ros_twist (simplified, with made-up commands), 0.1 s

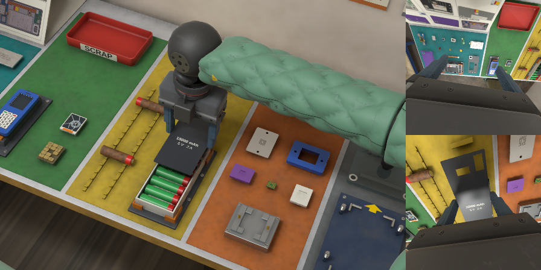R 653 106 63, 1 0 -100, 12 -99 0, 73. L 677 605 303, 0 0 -100, 0 -100 0, 110. Camera 6 -255 932, 57 30 -76, 51 -86 5

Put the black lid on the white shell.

right_twist: {linear: {x: -0.198, y: -0.025, z: -0.011}, angular: {x: 0.00, y: 0.00, z: 0.00}}
right_gripper: {position: 0.063}
left_twist: {linear: {x: -0.001, y: 0.000, z: 0.000}, angular: {x: 0.00, y: 0.00, z: 0.00}}
left_gripper: {position: 0.110}
